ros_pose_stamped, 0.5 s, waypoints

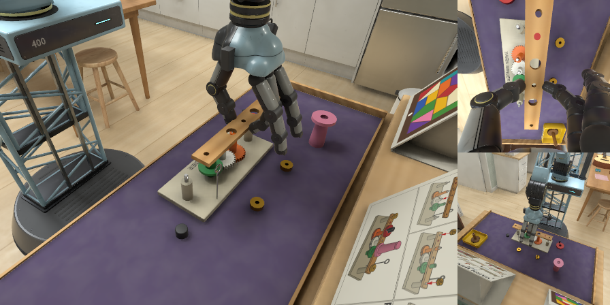R 738 -40 961, 2 0 -100, 100 -7 2, 30, tips 0 -27 175, 30 98 175, 0 26 177, -30 95 176. Camera 934 -464 1277, -35 67 -65, 87 49 4
pose: {position: {x: 0.7378, y: -0.0403, z: 0.9612}, orientation: {x: 0.730, y: 0.683, z: 0.007, w: 0.006}}
gripper: {position: 0.0296}
thumb: {thumb_x: 0.0000, thumb_y: -0.0271, thumb_z: 0.1752}
index: {index_x: 0.0303, index_y: 0.0978, index_z: 0.1755}
middle: {middle_x: 0.0000, middle_y: 0.0257, middle_z: 0.1774}
ring: {ring_x: -0.0303, ring_y: 0.0951, ring_z: 0.1759}

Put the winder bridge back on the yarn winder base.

pose: {position: {x: 0.6965, y: -0.0443, z: 0.9228}, orientation: {x: 0.730, y: 0.683, z: 0.004, w: 0.003}}
gripper: {position: 0.0149}
thumb: {thumb_x: 0.0000, thumb_y: -0.0094, thumb_z: 0.1693}
index: {index_x: 0.0303, index_y: 0.0979, index_z: 0.1754}
middle: {middle_x: 0.0000, middle_y: -0.0022, middle_z: 0.1664}
ring: {ring_x: -0.0303, ring_y: 0.0946, ring_z: 0.1761}
